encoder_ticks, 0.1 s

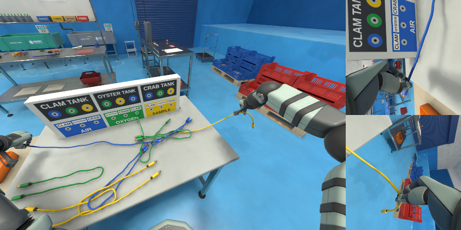R joints 117 33 60 67 58 10 -71, 675 -331 948, 9 -40 -91, 99 11 4, 0, tips 12 35 106, 14 45 106, 6 38 53, -8 36 47. L joints 151 40 -67 87 -38 3 -63, 362 719 912, 5 55 -83, -100 2 -5, 0, tips 14 -32 105, 13 -47 106, 6 -38 53, -9 -35 47. Torso joints 627. Base. Head 7 41. Camera 138 11 1368, 74 9 -66, 12 -99 0
3385,2423,2732,2807,2713,2163,1236,0,12,35,106,14,45,106,6,38,53,-8,36,47,3772,2502,1283,3040,1619,2078,1326,0,14,-32,105,13,-47,106,6,-38,53,-9,-35,47,627,0,0,2048,2123,2519

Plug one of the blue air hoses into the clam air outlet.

3409,2390,2768,2842,2802,2161,1369,0,16,63,94,19,18,93,6,37,53,-8,36,47,3772,2503,1283,3039,1619,2078,1326,0,16,-57,94,18,-22,94,6,-37,53,-9,-35,47,627,0,0,2048,2123,2519
